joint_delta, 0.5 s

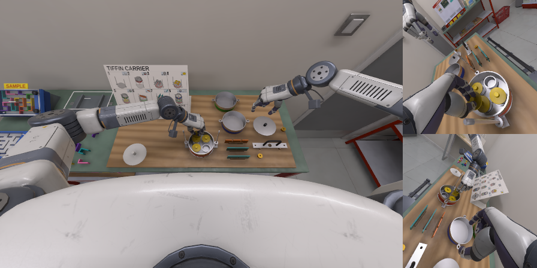R joints 80 70 -95 105 114 -52 -57, 473 -268 235, 0 1 -100, 20 98 0, 38, tips 15 10 124, 15 84 126, 6 43 74, -10 40 66, -21 39 60. L joints 57 37 -87 104 75 -45 -25, 428 25 109, 0 0 -100, -7 100 0, 6, tips 15 -36 124, 24 -58 125, 6 -57 125, -10 -42 58, -21 -41 52. Torso joints 877. Base. Head 0 63. Camera 113 0 718, 45 0 -89, 0 -100 0

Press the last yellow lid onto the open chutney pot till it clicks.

R500499500499500500500499t500500500i500500500m500500500r500500500l500500500 L409458501586200474826494t500493498i499502500m500502499r500500500l500501501 B500500500
